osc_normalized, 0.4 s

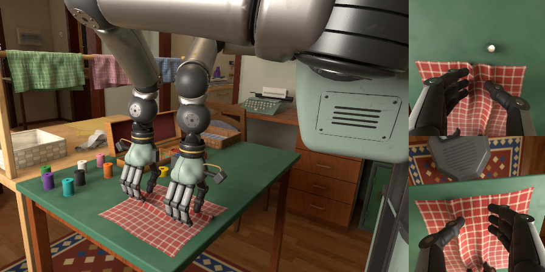R 349 38 31, 0 3 -100, 20 98 3, 43, tips 0 -32 145, 23 29 146, 0 29 146, -23 28 146. L 514 -5 27, 1 1 -100, -19 -98 -1, 29, tips 0 24 145, 23 -23 146, 0 -23 146, -23 -23 146. Base. Camera 98 567 389, 37 -89 -27, -92 -40 4

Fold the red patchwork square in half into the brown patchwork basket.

[0.007, -0.020, 0.000, 0.000, 0.000, 0.000, 0.47, 0.000, 0.029, -0.004, 0.000, -0.017, -0.001, 0.000, -0.012, -0.002, 0.000, -0.011, -0.002, 0.000, -0.007, -0.065, 0.000, 0.000, 0.000, 0.54, 0.000, 0.000, 0.000, 0.000, 0.000, 0.000, 0.000, 0.000, 0.000, 0.000, 0.000, 0.000, 0.000, 0.000, 0.000]
